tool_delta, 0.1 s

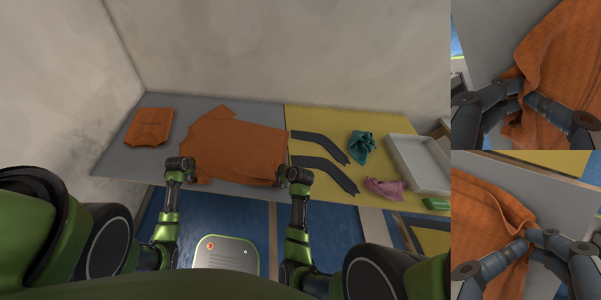R 288 811 332, 1 100 -1, 22 -1 -98, 0, tips 0 -6 141, 12 7 144, -12 7 144. L -194 838 380, -2 100 -8, 33 9 94, 0, tips 0 5 140, 12 -8 144, -12 -8 144. Base. Head 8 56. Camera 853, 0 83 56, 100 0 0

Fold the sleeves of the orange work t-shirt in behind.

R498501499t500521487i500483491m500481491 L497486496500500500500t500480488i500517492m500517491 B500500500
